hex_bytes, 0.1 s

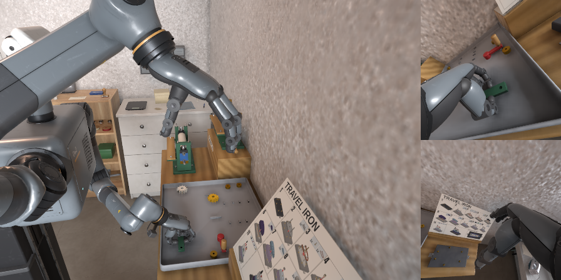R -18 186 405, 0 100 0, 98 0 -21, 96, tips 17 -13 122, 29 106 123, 6 107 125, -18 107 121. L -102 770 704, 4 100 1, -94 4 -35, 7, tips 17 -29 107, 25 -62 108, 6 -44 65, -13 -41 58. Base. Camera 775, 0 44 90, 100 -1 0

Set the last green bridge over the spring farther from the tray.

8008008008008008000008008008008008008008008008008008008007EC7F6798800800800FFF8008008008008008008007F37ED800800800800800800
